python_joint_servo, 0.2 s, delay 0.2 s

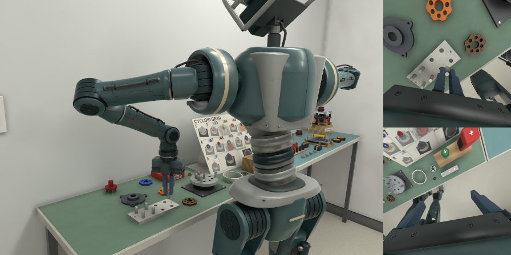R joints 100 80 -89 126 -82 98 -134, 337 -329 326, -1 0 -100, 1 -100 0, 110. L joints 76 62 -122 132 52 -64 41, 257 234 77, 0 0 -100, -65 -76 0, 11. Torso joints 500. Base. Camera -599 629 503, 85 -48 -20, -49 -87 2
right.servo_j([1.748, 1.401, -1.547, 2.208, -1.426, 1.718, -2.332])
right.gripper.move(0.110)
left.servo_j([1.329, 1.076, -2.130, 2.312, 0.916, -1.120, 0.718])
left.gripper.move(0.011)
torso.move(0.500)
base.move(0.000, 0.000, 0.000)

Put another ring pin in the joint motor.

right.servo_j([1.748, 1.401, -1.547, 2.207, -1.426, 1.719, -2.333])
left.servo_j([1.333, 0.748, -1.990, 2.232, 1.058, -1.242, 0.900])
left.gripper.move(0.000)
